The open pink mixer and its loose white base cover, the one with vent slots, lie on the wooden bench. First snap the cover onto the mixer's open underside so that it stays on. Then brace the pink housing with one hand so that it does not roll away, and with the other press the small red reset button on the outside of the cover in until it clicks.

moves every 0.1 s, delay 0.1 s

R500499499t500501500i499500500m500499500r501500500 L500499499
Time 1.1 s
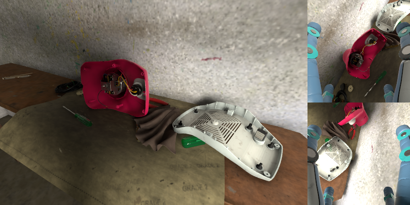C532 R582474294436552557566498575126t500427623i572500623m500572623r428500623e636486207 L431479323577545545556487418126t500573623i573500623m500427623r427500623e371516261 E526531

R497504500500500498500t500509500i491500500m500491500r509500500
R492511501500499494500t500512500i488500500m500488500r512500500
R486520501501498489500t500511500i489500500m500489500r511500500
R481527502501497485500t500508499i490500499m500490499r510500499
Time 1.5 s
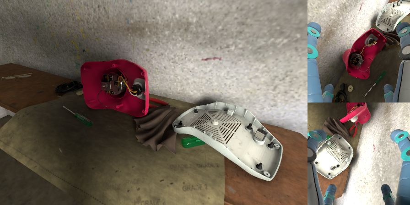C532 R580478294439556556565494576112t500437624i563500624m500563624r437500624e635486207 L431479323577545545556487418126t500573623i573500623m500427623r427500623e371516261 E526531

R480530502501497484500t500506500i490500500m500490500r510500500
R480532502501498483500t500505500i489500500m500489500r511500500
R479532502500498483500t500506500i488500500m500488500r512500500
R479532502500497483500t500507500i489500500m500489500r511500500
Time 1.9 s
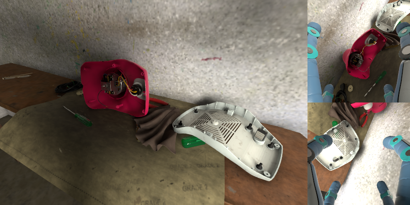C532 R571493295453569555558478578093t500445623i551500623m500551623r449500623e634486211 L431479323577545545556487418126t500573623i573500623m500427623r427500623e371516261 E526531

R479532502501497483500t500508500i489500500m500489500r511500500
R479532502501497483500t500508500i488500500m500488500r512500500
R479532502501497483500t500508500i488500500m500488500r512500500
R479532502501497484500t500508500i490500500m500490500r507500500
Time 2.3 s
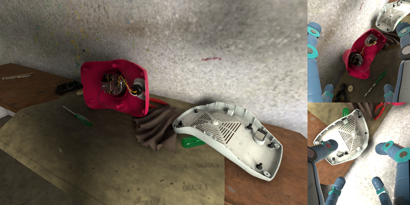C532 R562508296469579554546463581071t500454623i538500623m500538623r462500624e630488220 L431479323577545545556487418126t500573623i573500623m500427623r427500623e371516261 E526531

R479532502500497484500t500511500i494500500m500494500r506500500
R479532502500498483500t500512500i496500500m500496500r504500500
R479532503501498483500t500504499i492500498m500492498r508500498
R479532502501497483500t500515495i476500490m500476490r524500490
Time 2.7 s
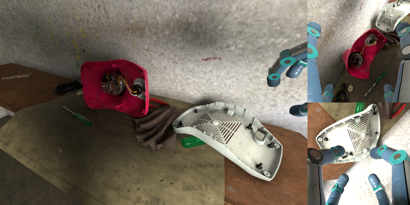C532 R552525297490584554530451582049t500467623i529500623m500529623r470500623e619493235 L431480323577545545556487418126t500573623i573500623m500427623r427500623e371516261 E526531

R479532502501497483500t500504499i495500499m500495499r505500499
R479532502501497483500t500513497i487500495m500487495r514500495
R479533502500497483500t500496503i513500505m500513505r487500505
R479533502500498484500t500496502r489500503e465508522
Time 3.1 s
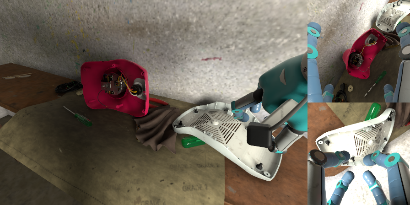C532 R544538298507584554514445582028t500476621i517500619m500517619r483500619e610497242 L431479323577545545556487418126t500573623i573500623m500427623r427500623e371516261 E526531

R482528502501498486500i513500504m500513504
R487520501501498489500
R492512500500499493500
hold
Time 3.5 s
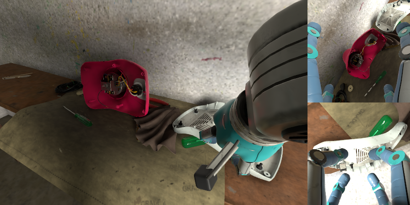C532 R537550299523580555500443582046t500470623i529500623m500529623r471500623e595501250 L431480323577545545556487418126t500573623i573500623m500427623r427500623e372516261 E526531

hold
hold
hold
hold
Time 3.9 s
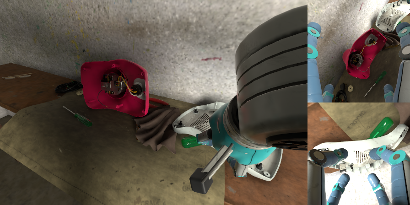C532 R537550299523580555500443582046t500470623i530500623m500530623r470500623e595501251 L431480323577545545556487418126t500573623i573500623m500427623r427500623e371516261 E526531

R499498499
hold
hold
R500499500t500501500i499500500m500499500
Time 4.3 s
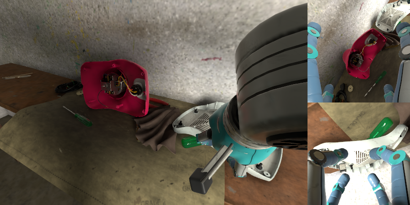C532 R537549299523580555500443582046t500470623i530500623m500530623r470500623e595501251 L431480323577545545556487418126t500573623i573500623m500427623r427500623e371516261 E526531

R501504503t500503500i496500499m500496499r503500500
R503509506t500506498i490500497m500490497r508500498
R503514509500499500500t500501500i499500500m500499500r501500500
R504518511i502500501m500502501
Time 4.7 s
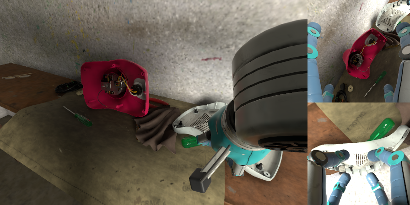C532 R538553301523580555500443582037t500474622i524500622m500524622r474500622e595501250 L431480323577545545556487418126t500573623i573500623m500427623r427500623e371516261 E526531

R504520512t500497501
R505519512r498500501
R504515511
R503511508i501500500m500501500
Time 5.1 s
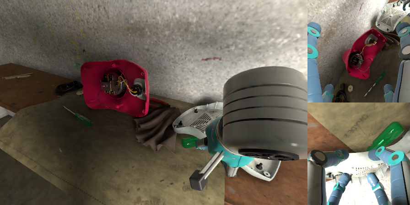C532 R540561306523580555500443582043t500472623i528500623m500528623r472500623e594504249 L431480323577545545556487418126t500573623i573500623m500427623r427500623e371516261 E526531

R502508506
R502506504e498499502
hold
hold
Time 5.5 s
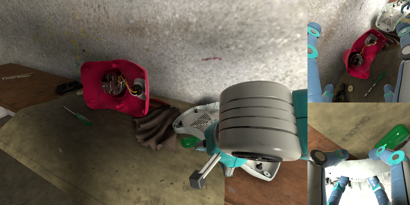C532 R541565309523580555499443582044t500471623i528500623m500528623r471500623e593505249 L431480323577545545556487418126t500573623i573500623m500427623r427500623e371516261 E526531

hold
R500499500t500505500i494500500m500494500r505500500
hold
Rt500505500r505500500
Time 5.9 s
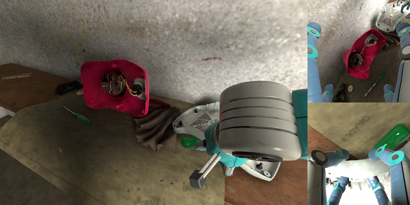C532 R541565309522580555499443582040t500473623i527500623m500527623r473500623e593505249 L431479323577545545556487418126t500573623i573500623m500427623r427500623e371516261 E526531

Rt500505500i494500500m500494500r505500500
Rt500505500i494500500m500494500r505500500
Rt500505500i494500500m500494500r505500500
Rt500505500i494500500m500494500r506500500
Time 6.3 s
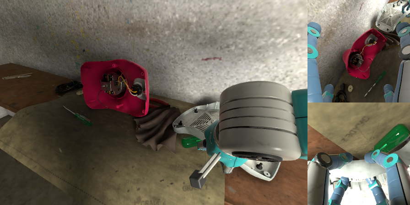C532 R541565309522580555499443582025t500480623i519500624m500519624r480500623e593505249 L431479323577545545556487418126t500573623i573500623m500427623r427500623e371516261 E526531

Rt500505500i494500500m500494500r506500500
Rt500505500i498500500m500494500r506500500
Rt500505500i500500499m500494499r506500499
Rt500505500m500494499r506500499
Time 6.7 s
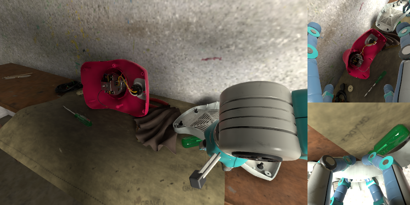C532 R541565309522580555499443582015t500486623i516500624m500514624r485500624e593505249 L431479323577545545556487418126t500573623i573500623m500427623r427500623e371516261 E526531

Rt500505500m500494500r506500500
Rt500500499m500495500
Rt500499499m500495500r505500500
Rt500508496i492500496m500491494r509500495
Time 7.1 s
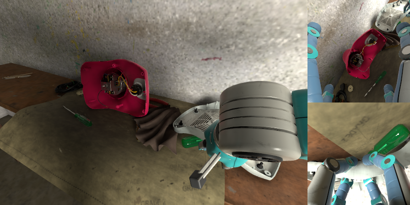C532 R541565309522580555499443582008t500488624i517500623m500509624r490500624e593505249 L431479323577545545556487418126t500573623i573500623m500427623r427500623e371516261 E526531

Rt500521489i475500485m500475482r524500482
Rt500526482i468500476m500468471r532500471
Rt500523484i470500478m500469473r530500474
Ri473500480
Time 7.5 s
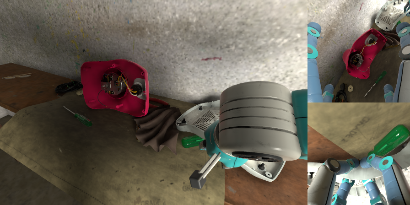C532 R541565309522580555499444583001t500491622i511500620m500506622r494500621e593505249 L431479323577545545556487418126t500573623i573500623m500427623r427500623e371516261 E526531

Rt500523483i474500479m500469471r528500474
Rt500522484i475500481m500470473r528500476
Rt500523483i474500480m500469471r528500475
Rt500522485i476500482m500470474r527500478
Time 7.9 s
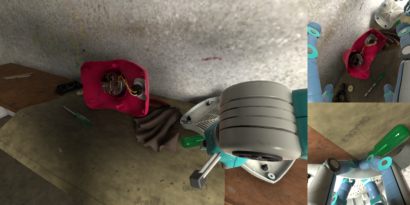C532 R541565309522580555500444583000t500492622i510500620m500505622r495500621e593505249 L431479323577545545556487418126t500573623i573500623m500427623r427500623e371516261 E526531

R500498499501500499500
Rr527500477
hold
R499491499 Lt500492500i491500500m500509500r509500500
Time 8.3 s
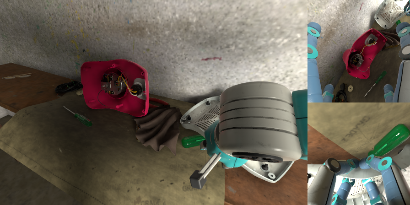C532 R541565309523580555499443582000t500492622i510500620m500506622r495500621e593505249 L431479323577545545556487418126t500573623i573500623m500427623r427500623e371516261 E526531

R498479497500500500500 Lt500488500i488500500m500512500r512500500
R496466495499501502500t500523483i474500480m499469471r528500475 Lt500489500i489500500m500511500r511500500
R492454494497501506500m499469471 Lt500491499i490500499m500510499r510500499
R489448493496502511500t500526479i471500475m499466465r531500470e509481505 Lt500494500i489500500m500511500r511500500
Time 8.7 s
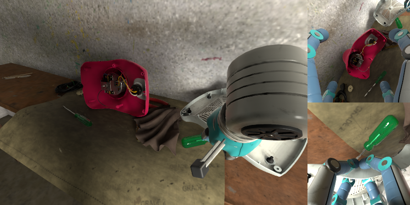C532 R539555307520582554502445583000t500492622i510500620m500505622r495500621e594502250 L431479323577545545555487418109t500561623i561500623m500439623r439500623e371516261 E526531

R488446493494503514500t500528476i468500470m499463460r534500465e507481505 Lt500495500i489500500m500511500r511500500
R488449494493503515500t499529475i467500468m499463458r535500463e505484504 Lt500495500i488500500m500512500r512500500
R489453494492503516500m499463458e504487503 Lt500494500i488500500m500512500r512500500
R492461495492504516500m499463458 Lt500492500i488500500m500512500r512500500
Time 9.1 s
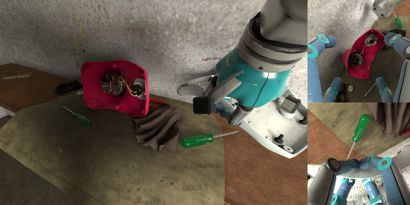C532 R534533305503589545516455588000t500492622i510500620m500505622r495500621e598495252 L431480323577545545555487418089t500554623i548500623m500452623r452500623e371516261 E526531

R496471498493504516500 Lt500491500i488500500m500512500r512500500
R499479499493503516500 L505501500499500498500t500491500i488500500m500512500r512500500
R501482500493503516500 L515506501498501494500t500492500i488500500m500512500r512500500
R502483500493503516500 L526512502497502490500t500489500i489500500m500511500r511500500
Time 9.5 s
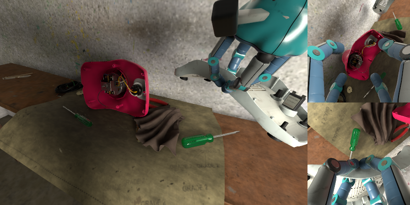C532 R532521303482592534531473591000t500492622i510500620m500505622r495500621e600493251 L432480323578543545555485418065t500544623i535500623m500465623r465500623e372516261 E526531

R501483500492503516500 L536517503495503487500t500488500i494500500m500506500r506500500
R501483499492503516500t499528475m499463458r534500464 L542520503494503485500t500488500i495500500m500505500r505500500
R501483499493503516500t499528475m499463458 L543521503494503484500t500493500i498500500m500502500r502500500
R502483499493504516500t499528475m499463458 L543520503494503484500t500492497i485500494m500515494r515500494
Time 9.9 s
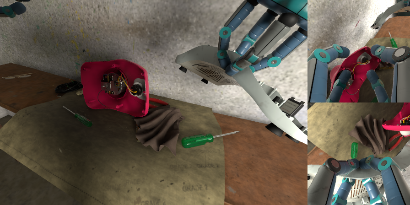C532 R532513303458588523540496591000t500492622i510500620m500505622r495500621e603497247 L451490325589527537545466418042t500530623i526500623m500474623r474500623e384529260 E526531

R501483499492503516500m498463458 L543520503494503484500t500497500i499500500m500501500r501500500e540530493
R501483500492503516500t499528476i467499468m498463458r534499465 L543521504494502484500t500493498i491500497m500509497r509500497
R501483500493503516500t499528476i467499468m498463458r534499465 L543521504494502484500t500486495i484500492m500516492r516500492
R501483499493503516500t499528475i467499468m498463458r534499465 L543521503494503484500t500499500i501500500m500499500r499500500
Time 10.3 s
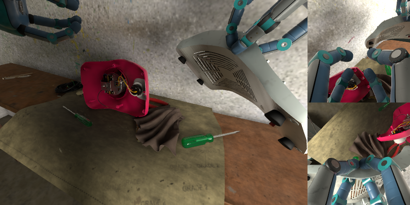C532 R532506303438577515543517588000t500492622i509500620m500505622r495500621e604500245 L471499327595507531531448420024t500522621i516500620m500484620r484500620e403541256 E526531

R500484498492503516500t499528475i467499468m498463458r534499465 L543521503494503484500t500504502i509500503m500491503r491500503
R500484499492503516500t499528475i467499468m498463458r534499465 L543521503493503485500
R501484499493503516500t499528475m498463457r534499465 L543521503493503485500e545511488
R501485499494503514500t499528475m498463457r534499465 L538518502495502486500
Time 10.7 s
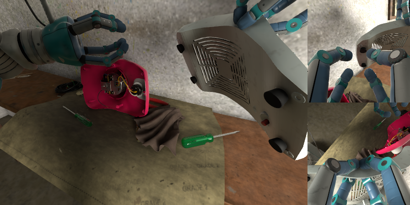C532 R532500303423563511541536584000t500492622i509500620m500505622r495500621e603503244 L488508328596490527515436424034t500525623i523500622m500477622r477500622e417546252 E526531

R500488498495503511500t499528475m498463457r534499465 L529513502496502489500
R499492499497502507500t499528475m498463457r534499465 L518508501497501494500
R499496499t499528475m498463457r534499465 L507503500499500498500
Rt499528475m498463457r534499465
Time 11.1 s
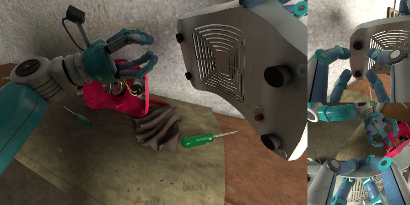C532 R532496303415552510538547580000t500492622i510500620m500505622r495500621e602506242 L499513329594478526503431428037t500525623i525500623m500475623r475500623e431548248 E526531

Rt499528475m498463457r534499465
Rt499528475m498463457r534499465
Rt499528475m498463457r534499465
Rt499528475i467499468m498463457r534499465
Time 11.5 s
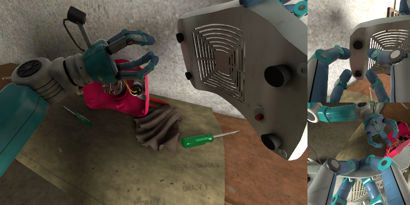C532 R532496303415552510538547580000t500492622i510500620m500505622r495500621e602506242 L499513329594478526504431427037t500525623i525500623m500475623r475500623e431548248 E526531

Rt499529475i467499468m498463457r534499465 L499498499
Rt499529475i467499468m498463457r534499465 L498497499
Rt499529475i467499468m498463457r534499465
Rt499529475i467499468m498463457r534499465
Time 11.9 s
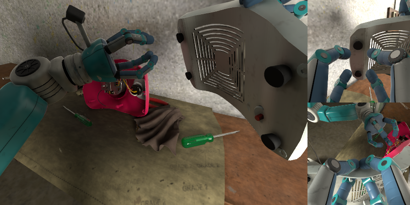C532 R532496303415552510538547580000t500492622i509500620m500505622r495500621e602506242 L499512329594478526504431427037t500525623i525500623m500475623r475500623e431548248 E526531

Rt499529475i467499468m498463457r534499465 L500499499
Rt499529475i467499468m498463457r534499465 L501499499i499500500m500501500
Rt499529475i467499468m498463457r534499465 L506498501500501498500t500496499i494500498m500506498r506500498
Rt499529475i467499468m498463457r534499465 L511497503501501496500t500500501i500500501m500500501r500500501
Rt499529475i467499468m498463457r534499465 L517496505502500495500t500499500i501500500m500499500
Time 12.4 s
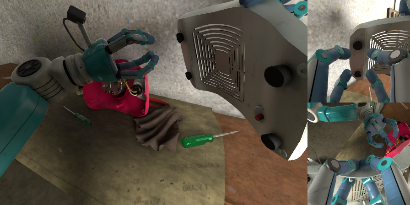C532 R532496303415552510538547580000t500492622i509500620m500505622r495500621e602506242 L500512329594477525502431428035t500525623i524500623m500476623r476500623e432548249 E526531

Rt499529475i467499468m498463457r534499465 L521496506502500494500i503500501m500497501r498500501
Rt499529475i467499468m498463457r534499466 L523495505502501495500r499500500
Rt499529475i467499468m498463457r534499466 L522494505501501496500
Rt499529475i467499468m498463457r534499466 L518494505t500501500
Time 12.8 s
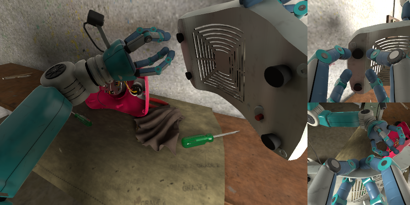C532 R532496303415552510538547580000t500492622i509500620m500505622r495500621e602506242 L510510332592468523495434425035t500524623i524500623m500476623r476500623e441548253 E526531

Rt499529475i467499468m498463457r534499466 L514494503
Rt499529475i467499468m498463457r534499466 L510495502
Rt499529475i467499468m498463457r534499466 L507495501t500496500i496500500m500504500r504500500
Rt499529475i467499468m497463457r534499465 L504496500i495500500m500505500r505500500
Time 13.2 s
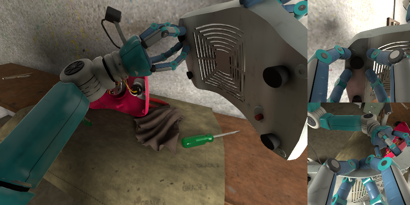C532 R532496303415552510538547580000t500492622i510500620m500505622r495500621e602506242 L515509334591467523495433426036t500525623i524500623m500476623r476500623e444547255 E526531

Rt498529475i467499468m497463457r534499465 L502498499t500495500r505500500
Rt498529474i467499468m497463456r534499465 Lt500495500i495500500m500505500r505500500
Rt498529475i467499469m497463457r533499467 L501498499t500495500i495500500m500505500r505500500
Rt498529475i468499469m497463457r534499465 Lt500495500i495500500m500505500r505500500
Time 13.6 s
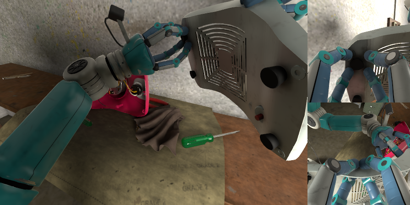C532 R532496303415552511539547579000t500492622i509500620m500505622r495500621e603506242 L516508334591467523495433426026t500520623i521500623m500480623r481500623e444547255 E526531

Rt498529475i468499469m497463457r534499465 Lt500495500i495500500m500501500r506500500
Rt498529474i468499468m497463456r533499466 Lt500495500i494500499r506500499
R499499499500499500500t498529474i468499468m497463456r533499467 Lt500495500i499500499m500500499r506500500
Rt498529475i468499469m497463457r534499465 Lt500495500r501500500
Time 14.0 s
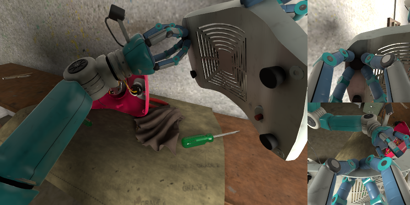C532 R532496303415552510539547579000t500492622i509500620m500505622r495500621e603506242 L516508334591467523495433426018t500513623i518500624m500481624r487500624e444547255 E526531

Rt498529475i468499469m497463457r534499465 Lt500494496i487500494m500513494r511500494
Rt498529474i468499469m497463456r533499467 Lt500482488i469500481m500530482r527500480
Rt498529474i468499469m497463456r534499465 Lt500474478i459500466m500541467r537500465
Rt498529474i468499469m497463456r534499465 Lt500473478i458500464m500540466r537500464
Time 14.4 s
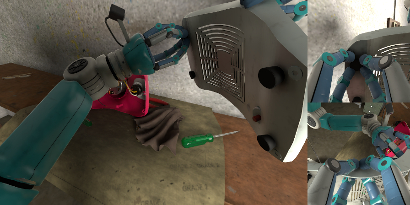C532 R532496303415552510538547579000t500492622i509500620m500505622r495500621e602507242 L516508334591466523495433426014t500511622i517500623m500483623r489500623e444547255 E526531

Rt498529474i468499469m497463456r534499465 L500499499501500500500t500472476i456500459m500541462r539500460
Rt498529474i468499469m497463456r534499464
Rt499525480i473499477m498467467r530499473
Rt499510494i488499493m498485490r513499492 Li459500462m500541463
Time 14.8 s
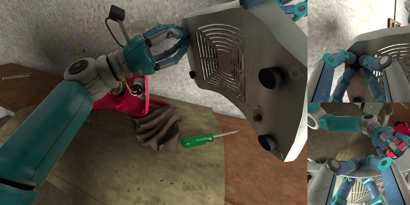C532 R532496303415552510538547579000t500492622i509500620m500505622r495500621e602507242 L517508334591466524495434425013t500510622i515500622m500484622r489500622e445547255 E526531

Rt500499500i501500500m500501500r499500500
Rt500498500i502500500m500502500r498500500
R500498500t500497500i504500500m500503500r497500500
Rt500497499i504500500m500503499r497500499
Rt500488500i514500502m500516500r485500501
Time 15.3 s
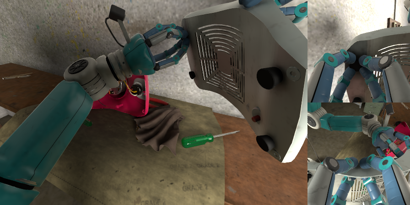C532 R532496303415552510538547580007t500488623i512500620m500508622r492500622e602506242 L517508334591466524495434425013t500510622i515500622m500484622r489500622e445547255 E526531

Rt500484500i515500502m500522499r479500500
Rt500488501i512500502m500523500r480500501
Ri505500501m500518499r490500500
R501498499i502500501m500503501r498500501
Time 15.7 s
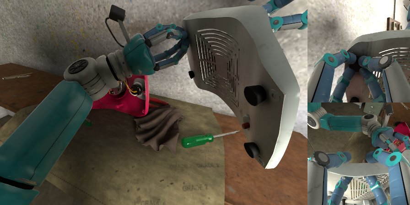C532 R532496303415552510538547580041t500474623i525500622m500529622r473500622e602506242 L517508334591466523495434425012t500509621i515500622m500483622r490500622e445547255 E526531

R509493498m500496501
R518489498500501500500
R519495505499506502500m500495501
R514506515499512504500 L498498499
